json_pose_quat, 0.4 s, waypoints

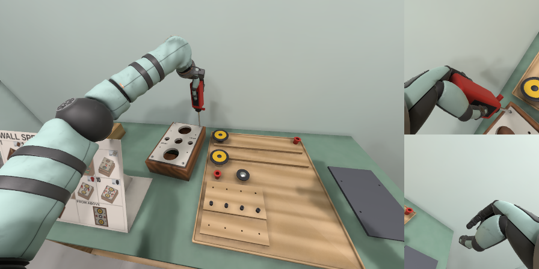R 519 -474 315, 34 -6 -94, 92 -18 34, 9, tips 13 24 104, 13 55 106, 5 37 62. L 739 118 253, 0 0 -100, -97 26 0, 36, tips 14 -14 104, 18 -63 105, 4 -63 104. Base. Head 9 29. Camera 206 12 522, 73 13 -67, 15 -99 -4
{"right": {"position": [0.519, -0.474, 0.315], "rotation": [0.133, 0.761, 0.625, 0.112], "gripper": 0.009, "thumb": [0.013, 0.024, 0.104], "index": [0.013, 0.055, 0.106], "middle": [0.005, 0.037, 0.062]}, "left": {"position": [0.739, 0.118, 0.253], "rotation": [0.001, -0.610, 0.793, 0.000], "gripper": 0.036, "thumb": [0.014, -0.014, 0.104], "index": [0.018, -0.063, 0.105], "middle": [0.004, -0.063, 0.104]}, "base": [0.000, 0.000, 0.000], "head": [0.152, 0.500]}

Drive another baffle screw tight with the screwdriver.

{"right": {"rotation": [0.134, 0.761, 0.625, 0.111], "thumb": [0.012, 0.023, 0.105]}, "left": {"position": [0.740, 0.118, 0.248], "rotation": [0.000, -0.610, 0.793, 0.001], "gripper": 0.021, "thumb": [0.015, -0.041, 0.097], "index": [0.017, -0.047, 0.101], "middle": [0.004, -0.050, 0.100]}}
